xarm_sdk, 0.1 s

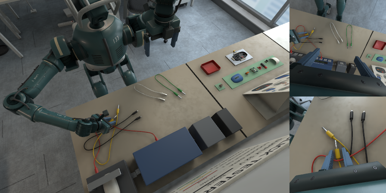R 420 -131 16, -25 52 -82, 89 45 1, 27. L 376 178 386, 0 0 -100, 0 100 0, 110. Base. Camera 769 -85 813, -44 21 -87, 44 90 0
right.set_servo_cartesian([420.4, -130.8, 15.7, 179.4, -35.3, 117.1])
right.set_gripper_position(208)
left.set_servo_cartesian([376.1, 178.3, 386.5, -179.9, 0.1, -179.9])
left.set_gripper_position(850)
base.move(0.0, 0.0, 0.0)

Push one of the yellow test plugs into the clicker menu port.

right.set_servo_cartesian([422.3, -136.7, 9.8, 179.5, -34.2, 117.2])
right.set_gripper_position(209)
left.set_servo_cartesian([377.0, 177.6, 386.3, -180.0, 0.0, -179.9])
